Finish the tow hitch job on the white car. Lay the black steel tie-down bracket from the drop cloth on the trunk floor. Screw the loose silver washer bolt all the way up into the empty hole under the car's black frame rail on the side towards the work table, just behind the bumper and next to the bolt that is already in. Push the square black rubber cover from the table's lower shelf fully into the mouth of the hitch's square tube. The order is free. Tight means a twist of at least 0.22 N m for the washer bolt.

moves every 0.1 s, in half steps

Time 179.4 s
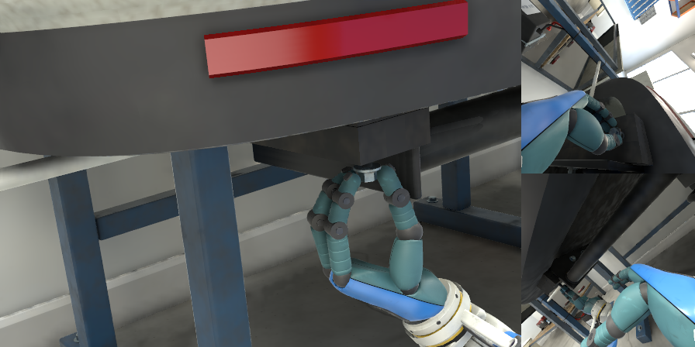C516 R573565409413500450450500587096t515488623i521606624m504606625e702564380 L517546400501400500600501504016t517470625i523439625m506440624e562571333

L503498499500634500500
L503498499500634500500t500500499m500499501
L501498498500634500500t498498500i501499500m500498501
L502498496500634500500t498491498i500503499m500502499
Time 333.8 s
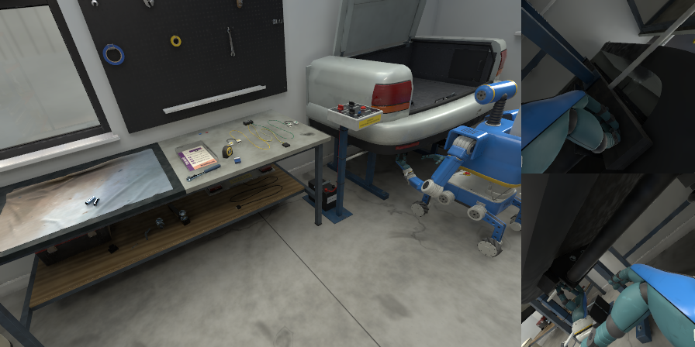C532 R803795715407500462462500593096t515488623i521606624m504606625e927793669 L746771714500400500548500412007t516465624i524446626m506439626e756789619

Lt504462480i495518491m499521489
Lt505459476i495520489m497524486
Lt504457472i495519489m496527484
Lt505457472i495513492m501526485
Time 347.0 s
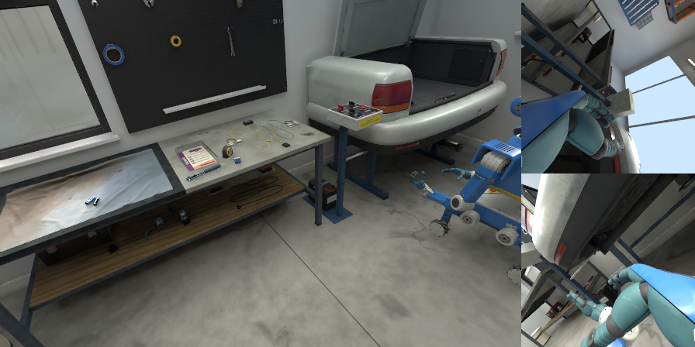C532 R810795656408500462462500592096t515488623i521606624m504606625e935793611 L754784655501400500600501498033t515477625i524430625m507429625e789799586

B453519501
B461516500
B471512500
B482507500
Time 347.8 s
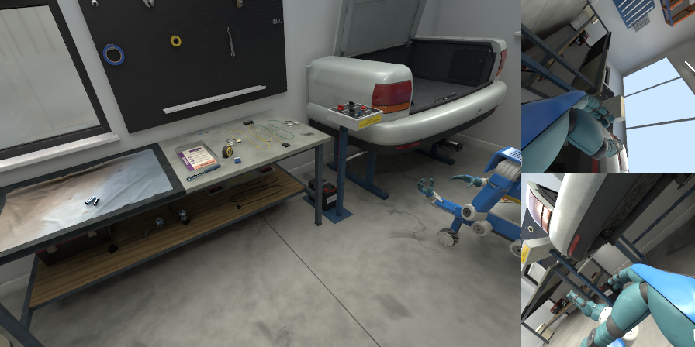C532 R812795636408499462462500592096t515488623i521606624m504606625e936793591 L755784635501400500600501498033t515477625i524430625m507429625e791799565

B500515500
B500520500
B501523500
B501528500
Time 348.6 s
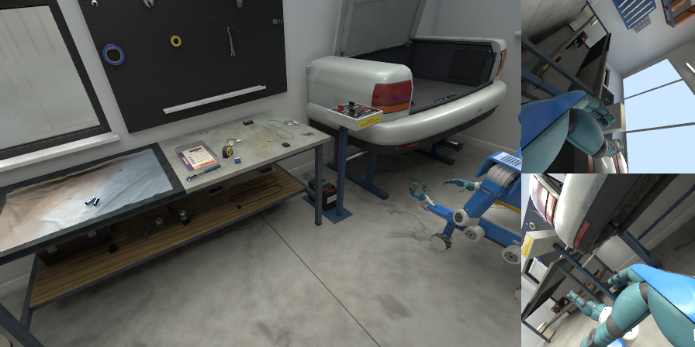C532 R792795625408499462462500592096t515488623i521606624m504606625e917793580 L736784624501400500600501498033t515477625i524430625m507429625e771799555

B501546500
B501550500
B500553500
B500557501
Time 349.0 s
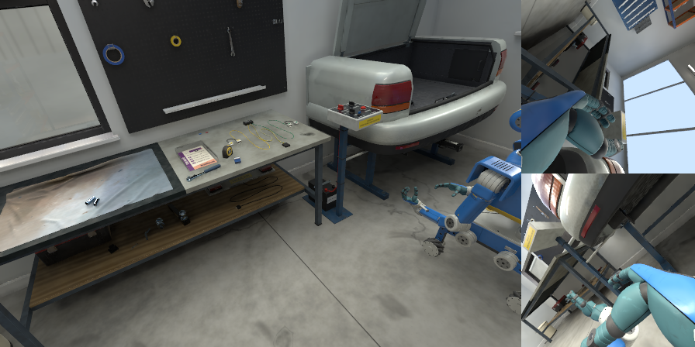C532 R774795616408499462462500592096t515488623i521606624m504606625e899793570 L718784614501400500600501498033t515477625i524430625m507429625e754799545

B501560501
B501562500
B501565500
B501568500
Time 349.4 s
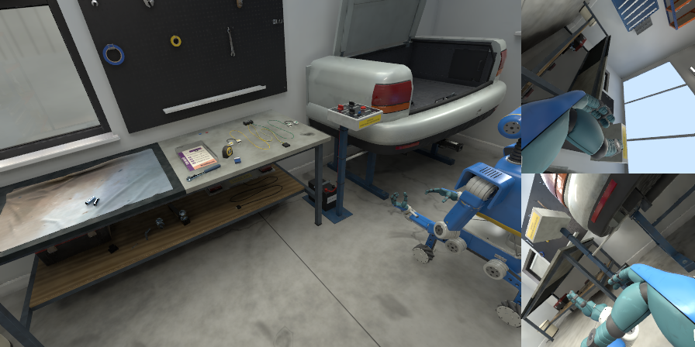C532 R752795603408499462462500592096t515488623i521606624m504606625e876793558 L696784602501400500600501498033t515477625i524430625m507429625e731799533

B501570500
B501571500
B501573500
B501575500
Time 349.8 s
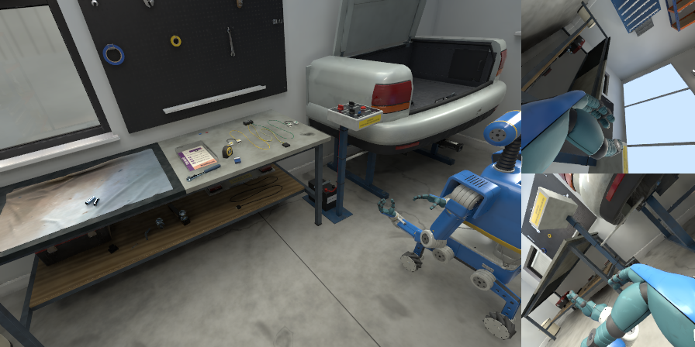C532 R726795589408499462462500592096t515488623i521606624m504606625e850793544 L670784588501400500600501498033t515477625i524430625m507429625e705799518

B501576501
B501577501
B501578500
B501579500
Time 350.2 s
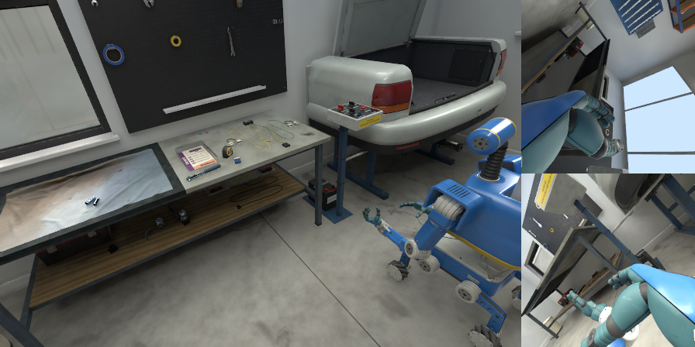C532 R697795574408499462462500592096t515488623i521606624m504606625e822793529 L641784572501400500600501498033t515477625i524430625m507429625e677799503

B501579500
B501579500
B500579500
B500580501
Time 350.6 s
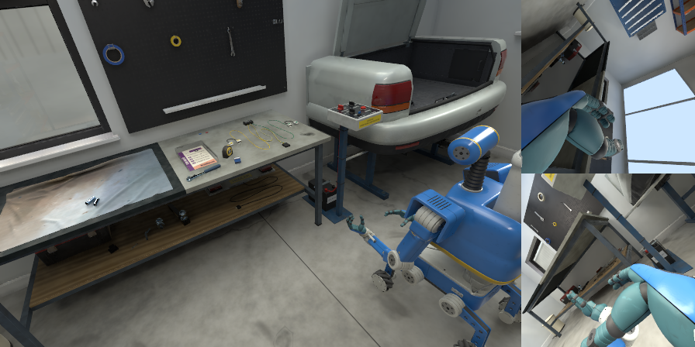C532 R668795558408499462462500592096t515488623i521606624m504606625e793793513 L612784556501400500600501498033t515477625i524430625m507429625e648799487

B501579501
B502579500
B501576500
B501576500
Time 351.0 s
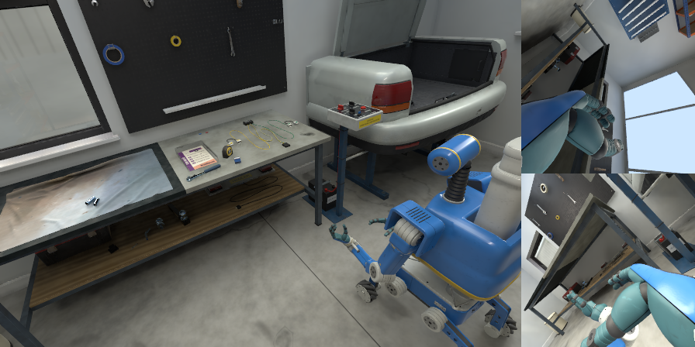C532 R640795542408499461461500592096t515488623i521606624m504606625e764793497 L583784540501400500600501498033t515477625i524430625m507429625e619799471

B501574500
B501572500
B500570500
B500568500
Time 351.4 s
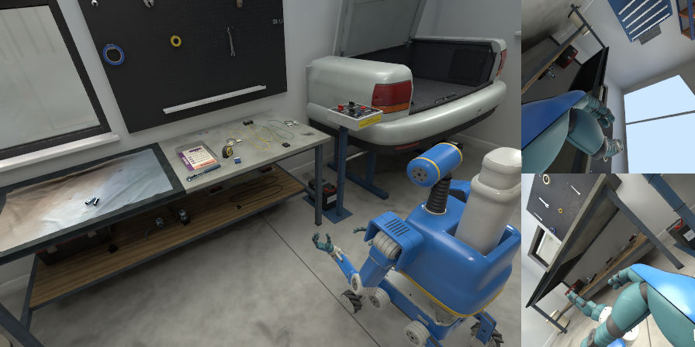C532 R613795527408500461461500592096t515488623i521606624m504606625e738793483 L557784526501400500600501498033t515477625i524430625m507429625e593799457

B501566501
B501564501
B501561500
B501558500
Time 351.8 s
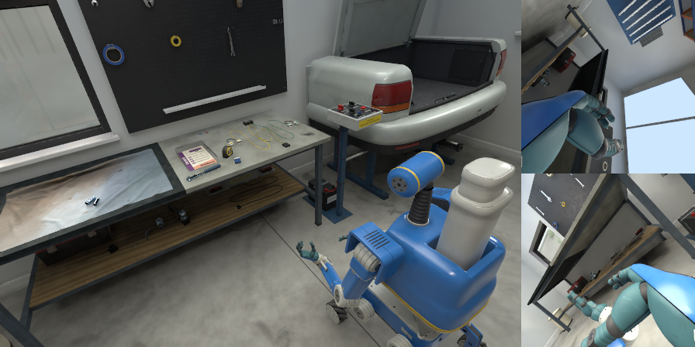C532 R589795514408500461461500592096t515488623i521606624m504606625e714793470 L533784512501400500600501499033t515477625i524430625m507429625e569799444

B501555500
B501551500
B500548500
B500545500
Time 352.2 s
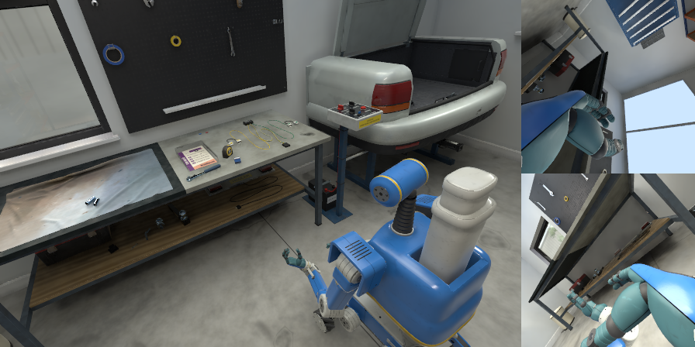C532 R570795504408500461461500592096t515488623i521606624m504606625e695793459 L514784502501400500600501499033t515477625i524430625m507429625e550799433

B500542500
B501538500
B501534500
B500529500
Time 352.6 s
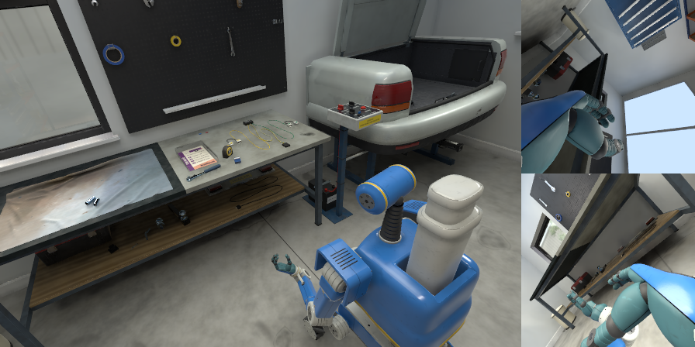C532 R556795496408500461461500592096t515488623i521606624m504606625e681793452 L500784494500400500600500499033t515477625i524430625m507429625e536799425

B500526500
B500521501
B501517500
B500512500
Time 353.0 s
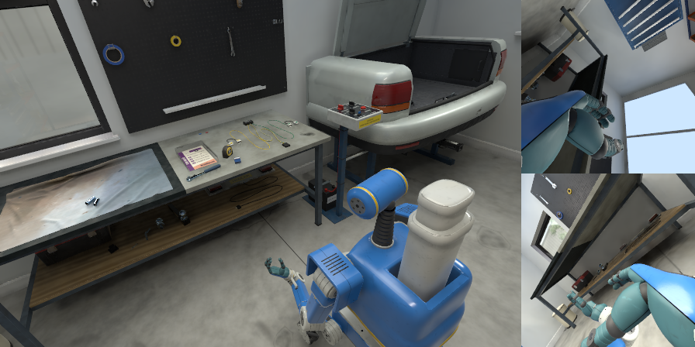C532 R548795491408500461461500592096t515488623i521606624m504606625e673793447 L492784490500400500600500499033t515477625i524430625m507429625e528799421

B500509500
hold
hold
hold
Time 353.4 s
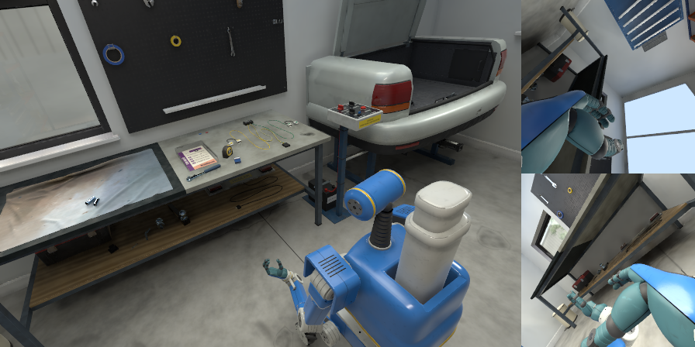C532 R546795490408500461461500592096t515488623i521606624m504606625e671793446 L490784489500400500600500499033t515477625i524430625m507429625e526799420

hold
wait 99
Lt500502500i500497501
Lt500510501i500487502m499493501
Lt500523501i499475501m499480502
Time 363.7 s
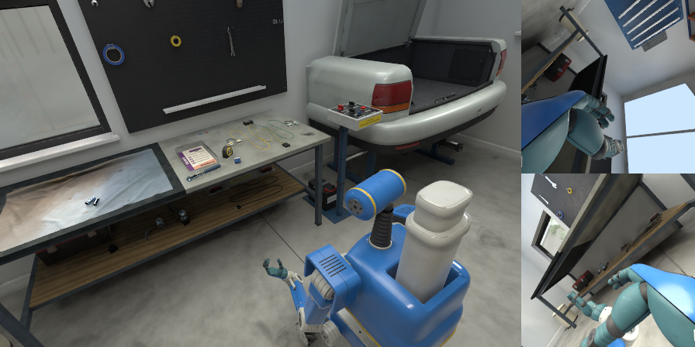C532 R546795490408500461461500592096t515488623i521606624m504606625e671793446 L490784489501400500600501499039t515480625i524425627m507428626e526799420

Lt501530499i497474499m498471501
Lt501525497i497478496m498473498
Li498488497
hold
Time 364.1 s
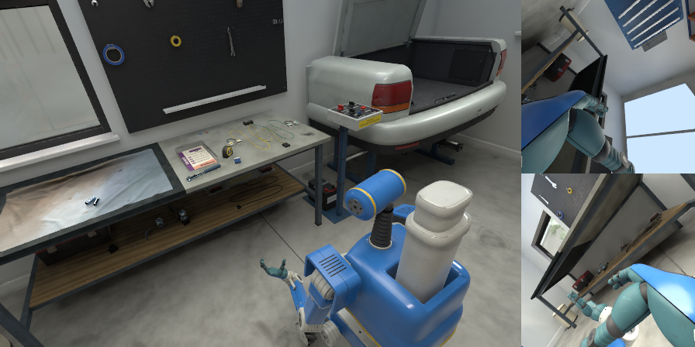C532 R546795490408500461461500592096t515488623i521606624m504606625e671793446 L490784489501400500600501499096t515510623i521395624m504396626e526799420

Li500499500
Lm500499500
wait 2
R499496504506498499500t500515502i500485502m500491500 L502494501499496504500t500485501i500509501m500510500
R500494510514494498500t500518502i500483502m500488500 L503488502496488509500t500483501i500512501m500512500
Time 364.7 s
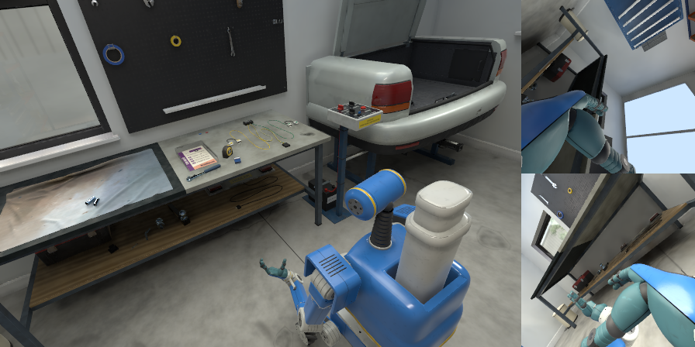C532 R546795491408500461461500592096t515491623i521602625m504604626e671793446 L490784489501400500600501499096t516509624i521397625m504396625e526799420

R499492522525486496500t500516501i500485501m500489500 L507478505493478517500i500513500m500512500
R501488530538480495500t500511500i500489500m500488500 L507470507488468524500i500504500m500505500
R499486539547476492500t500505500i500491500m500488500 L509462509485460531500i500505500m500505500
R499484543555472492500t500506500i500496500m500488500 L510458510484454536500m500505500
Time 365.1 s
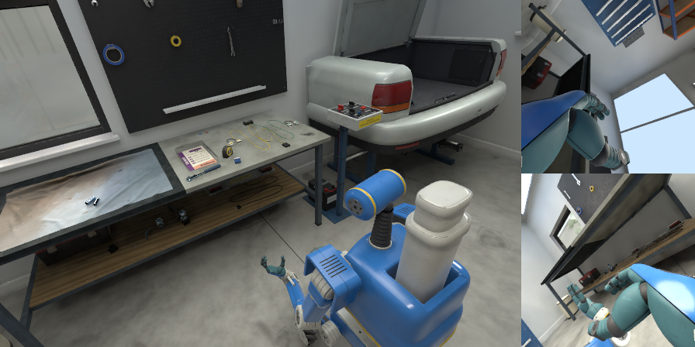C532 R546794495413512452451482585062t515509625i521583626m504587626e672795459 L492779490514401508597515517072t515495624i521409625m504408625e523798423

R498482545557470492500i500497500m500495500 L513454509483450537500
R498482545557470492500m500497500 L514454512483450537500
R498482545559470490500t500502500i500496500 L513454509482450539500
R498482545559470490500i500499500 L513454509482452539500
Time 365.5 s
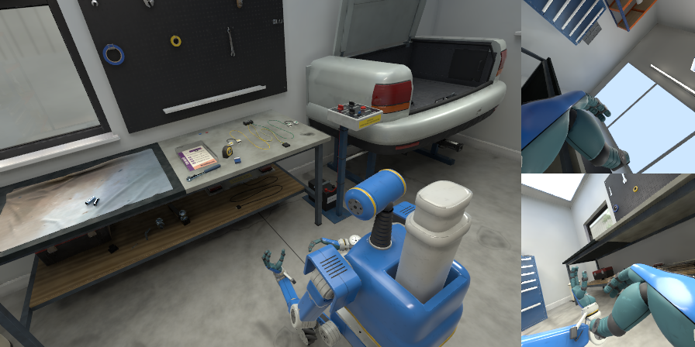C532 R546792504425537445434457562053t515512625i521580626m504581626e671793479 L495772493532409526580541543069t515495624i521412625m504412625e518797423

R499482543559470490500t500505499i500496499m500497499 L514454508482450539500
R498482540557470492500t500501500i500501500m500499500 L516452509482450539500
R498482540557470492500i500502500 L516454509482450539500
R497482542557472492500t500498500m500501500 L516452509483452537500
